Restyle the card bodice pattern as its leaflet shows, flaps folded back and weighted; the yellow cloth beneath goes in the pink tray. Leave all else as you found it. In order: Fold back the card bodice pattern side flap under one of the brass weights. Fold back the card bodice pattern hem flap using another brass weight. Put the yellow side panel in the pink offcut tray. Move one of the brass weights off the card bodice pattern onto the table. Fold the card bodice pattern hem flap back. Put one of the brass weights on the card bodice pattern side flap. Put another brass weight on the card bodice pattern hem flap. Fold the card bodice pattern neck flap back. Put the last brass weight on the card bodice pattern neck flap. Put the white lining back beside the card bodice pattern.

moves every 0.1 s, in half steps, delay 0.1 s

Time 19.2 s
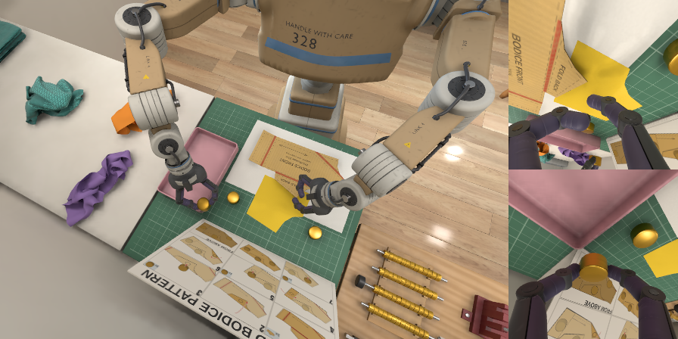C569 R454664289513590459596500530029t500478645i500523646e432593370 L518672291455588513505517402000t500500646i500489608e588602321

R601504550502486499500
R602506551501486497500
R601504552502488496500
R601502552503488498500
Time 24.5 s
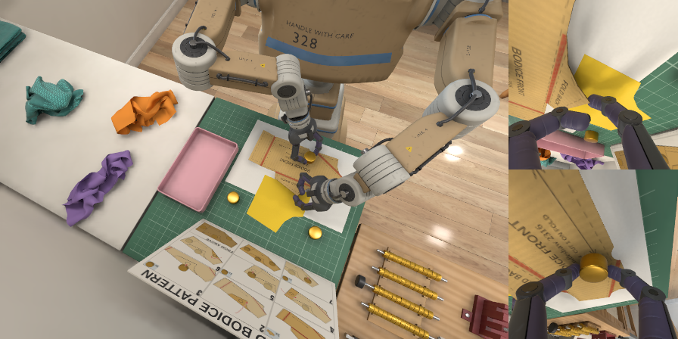C569 R532679328528590468580496559029t500478645i500523646e461600354 L519676295455588513505517402000t500501646i500489608e593605320

L520470540501500502500
L521478546t500498500
L523484548502500503500
R501498502 L519494543t500497499
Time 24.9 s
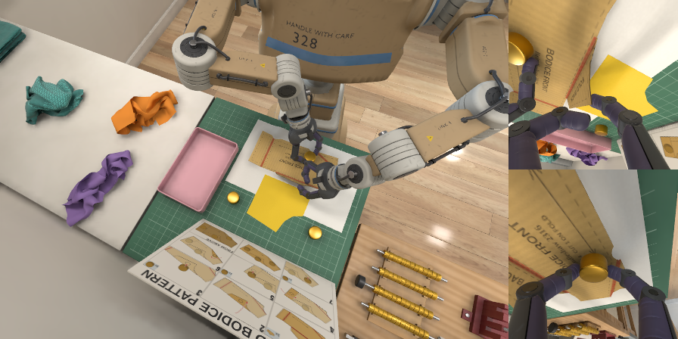C569 R532679328528590468580496559029t500478645i500523646e461600354 L523670303454588512505517402000t500501647i500489608e605605317

L517502536
L510502522501502502500
hold
L501498504
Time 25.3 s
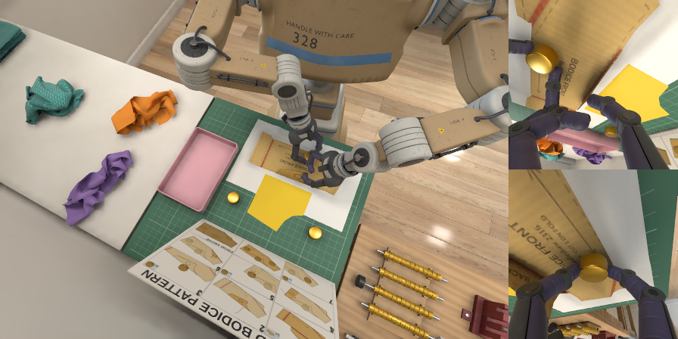C569 R532679327528590468580496559028t500478645i500523646e461600354 L526670308453587513505517402000t500500647i500489608e610607317

hold
hold
hold
L499498503t500499499
L498498501
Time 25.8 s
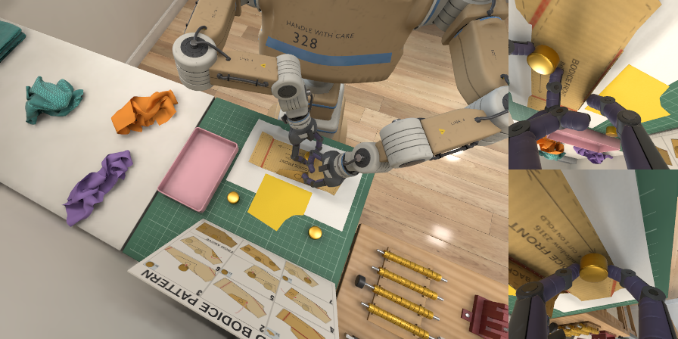C569 R532679327528590468580496559028t500478645i500523646e461600354 L526670309453587513504518402000t500500647i500489608e610608317

hold
Lt500499499
hold
hold
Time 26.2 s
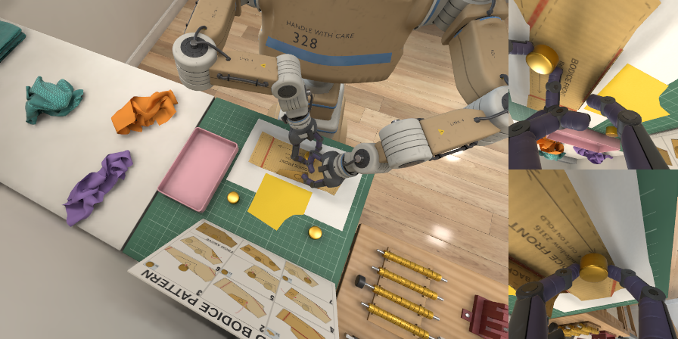C569 R532679327528590468580496559028t500478645i500523646e461600354 L526670308453587514504518402000t500500646i500489608e610608317

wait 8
Lt500499500
hold
hold
hold
hold
L502498506500498500500
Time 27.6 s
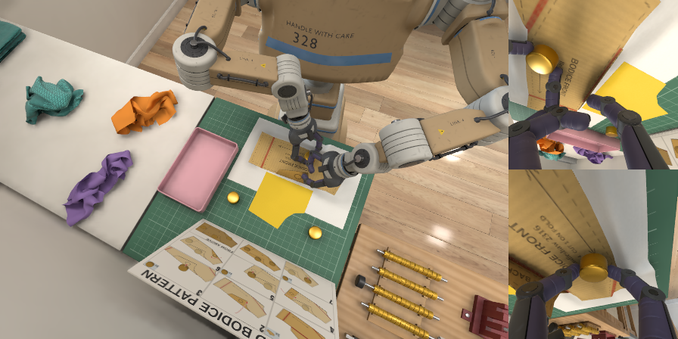C569 R532679327528590468580496559028t500478645i500523646e461600354 L526670308453587514504518402000t500500646i500489608e610608317

L506504513500494500500
L513510523500490500500
L516520528t500499500
L515530529t500501500
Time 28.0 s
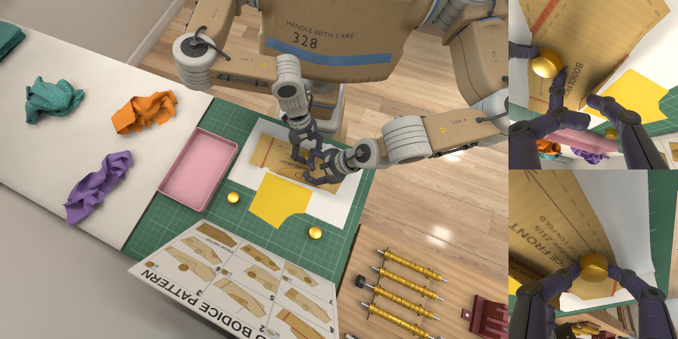C569 R532679328528590468580496559028t500478645i500523646e461600354 L528672311452587511509517402000t500499646i500489608e612609317

L510532522501500502500t500501500
L506530515
L503518508
R499498503500500500500
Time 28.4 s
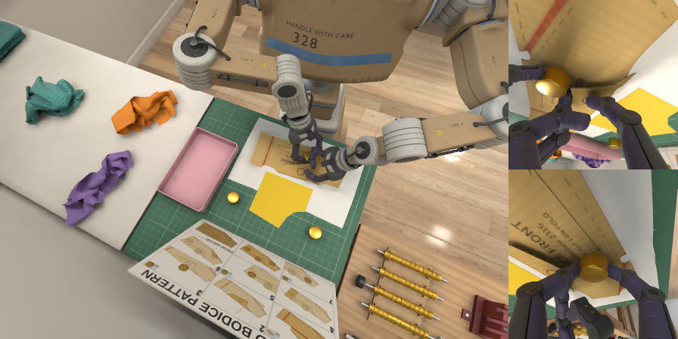C569 R532679328528590468580496559028t500478645i500523646e461600354 L529678314451586511509518402000t500498644i500489608e616615317

hold
Lt500503503
hold
L501502504t500504503
R501494504 L501500504t500505503
R503492508 L499500503t500505503
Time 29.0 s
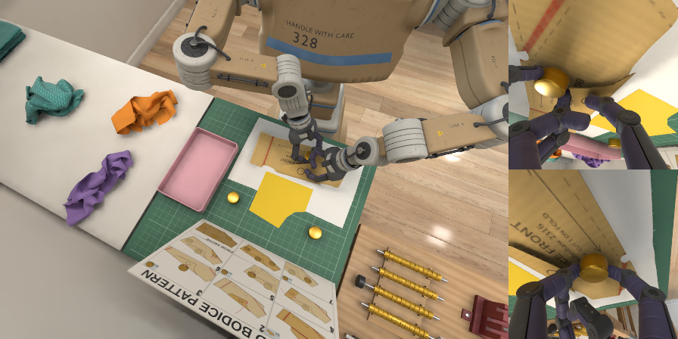C569 R532679328528590468580496559028t500478645i500523646e461600354 L529678314451586511509518402000t500498645i500489608e616615317

R502490511 Lt500506504
R503486512 L499502503
R502486511 L499500503
R503486508 L499502503
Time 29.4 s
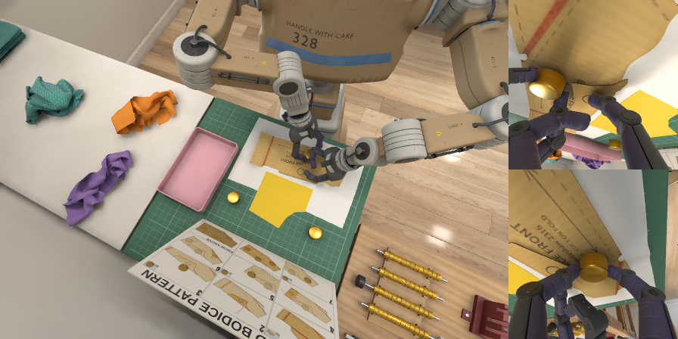C569 R533677329528590468580496559028t500478645i500523646e462599354 L529678315451587512509518402000t500502648i500489608e616615317

R501488504 L499502503
Lt500502500
R499496503 Lt500502500
Lt500501500
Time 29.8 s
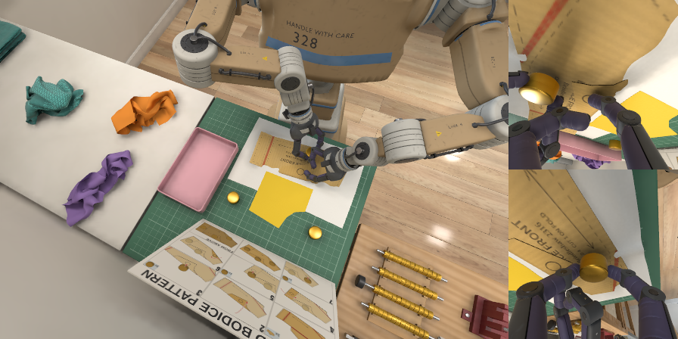C569 R533676330528590468580496559028t500478645i500523646e462598354 L529679315451587512509518402000t500501647i500489608e616615317

hold
hold
hold
Lt500501500
Lt500501500
Lt500499500
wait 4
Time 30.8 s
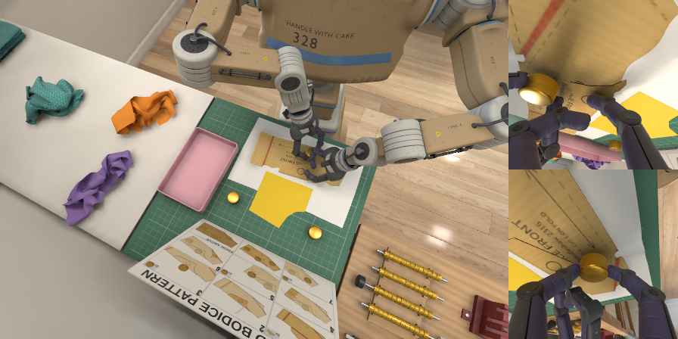C569 R533676330528590468580496559028t500478645i500523646e462598354 L529679315451587512509518402000t500500646i500489608e616615317

hold
hold
hold
hold
Lt500501500
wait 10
Lt500499500
hold
hold
hold
Lt500501500
hold
hold
hold
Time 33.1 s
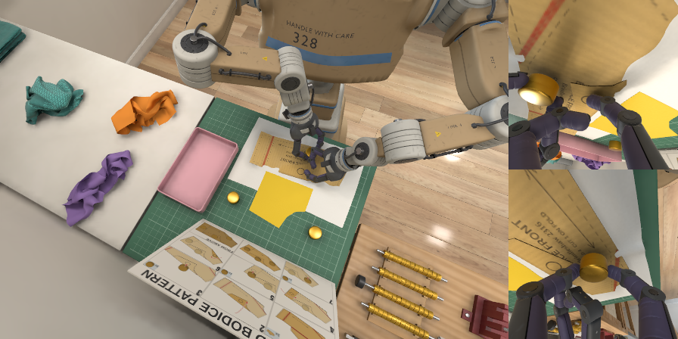C569 R533676330528590468580496559028t500478645i500523646e462598354 L529679315451587512509518402000t500500646i500489608e616615317

Lt500501501
hold
hold
hold
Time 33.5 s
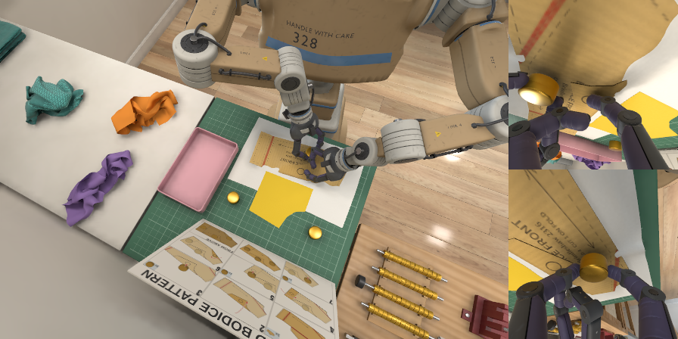C569 R533676330528590468580496559028t500478645i500523646e462598354 L529679315451587512509518402000t500500646i500489608e616615317

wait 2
R489496498498484501500
R478496496498468501500
R472496495498462501500 L499496503
R474496494498460501500
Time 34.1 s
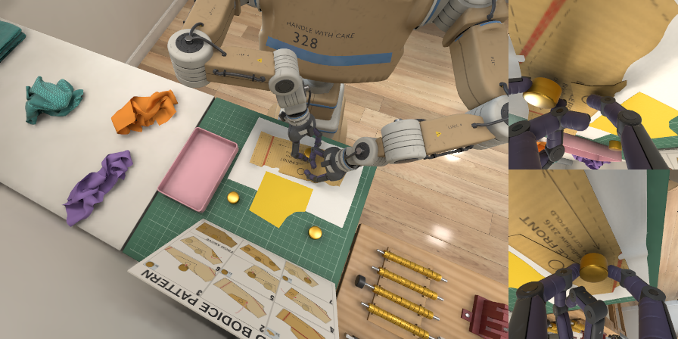C569 R530676329532590472571497570028t500478645i500523646e456599356 L529679315451587512509518402000t500500646i500489608e616615317

R474496494497460502500
R474496494497460502500
R474494491497462502500
R475496485498464501500
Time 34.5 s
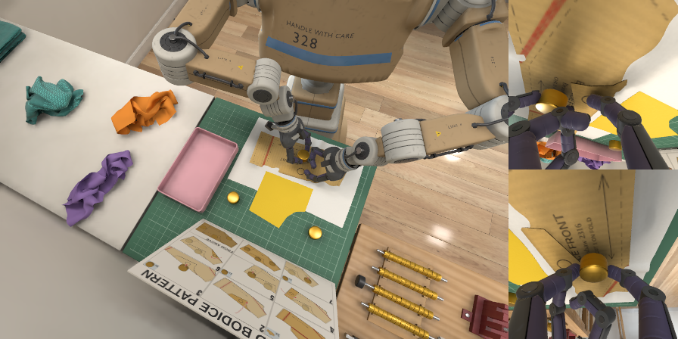C569 R525676328537591480548499587028t500478645i500523646e449599359 L529679315451587512509518402000t500500646i500489608e616615317

R480496470498478501500
R485498460 L503496501
R491502462 L519482497
R496506473 L537464490
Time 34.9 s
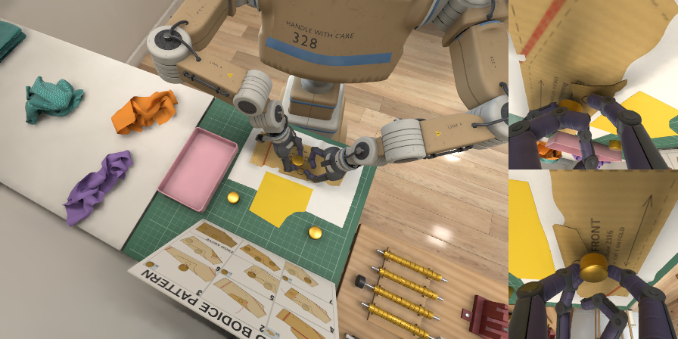C569 R521676322539591485536500593028t500478645i500523646e448599359 L530679315451587512509518402000t500500646i500489608e616615317

R506502484 L542450469
R516500492e520496491 L540448449
R518502495 L532450437
R511504498 L524460443
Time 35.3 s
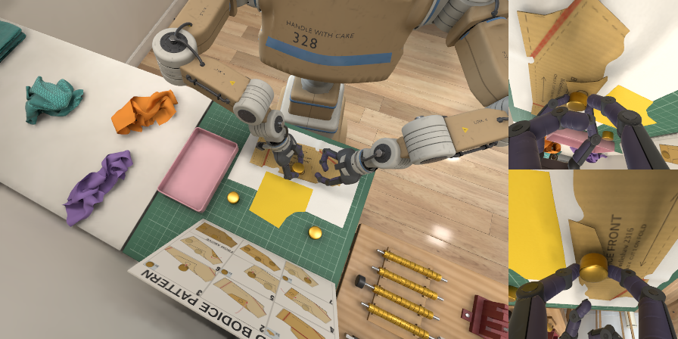C569 R522677317539591485536500593028t500478645i500523646e451599358 L537670308451587511509518402000t500500647i500489608e622609317

R506502501 L512476468e494470499
L503488491e494482499
L501496502
hold
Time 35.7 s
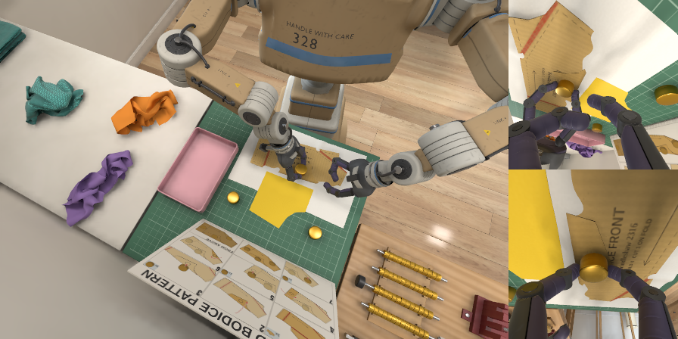C569 R524678317539591485537500593028t500478645i500523646e453600357 L541665300451587512509518402000t500500647i500489608e622604317

hold
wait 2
Lt500503501i500499504
Lt500521506i500491522
Lt500543507i500467537
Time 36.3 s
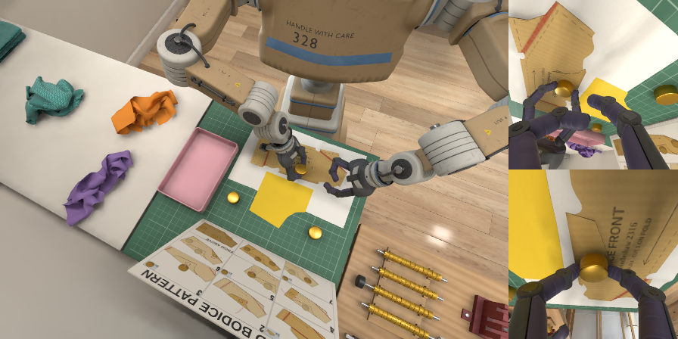C569 R524678317539591484537500593028t500478645i500523646e453599357 L541665300451587512509518402000t500501647i500489609e622604317

Lt500557502i500450534
Lt500551495i500447517
Lt500533493
Lt500517494
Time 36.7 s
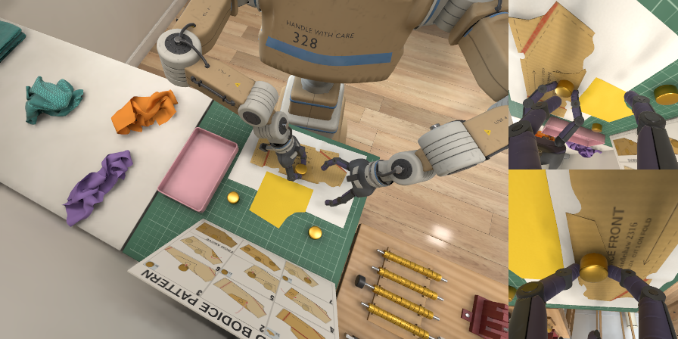C569 R524678317539591484537500593028t500478645i500523646e453599357 L541665300451587512509518402111t500563650i500436648e622604317

hold
hold
Rt500510497i500484495 L499498496498500501500t500489500i500512500
Rt500501500i500499500 L497498488497500502500t500486500i500512500
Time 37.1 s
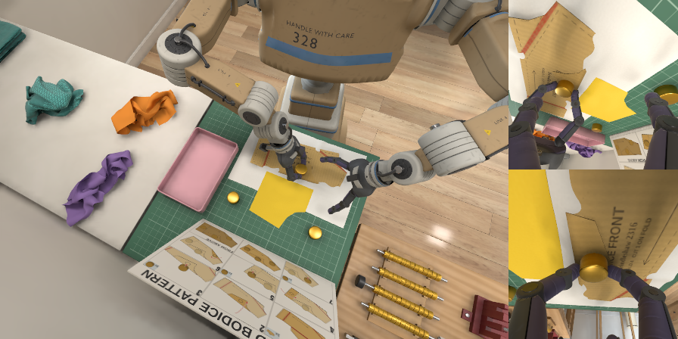C569 R524678317539591484537500593028t500478645i500523646e453599357 L541665300451587512509518402126t500574646i500427647e622604317

Rt500498500i500502500 L497498481497498502500i500511500
Rt500496500i500504500 L496498476495498503500t500493499i500510499
Rt500490500i500509500 L494498470493498504500t500495500i500511500
R499496503t500489500i500510500 L492498467492498506500t500495500i500511500
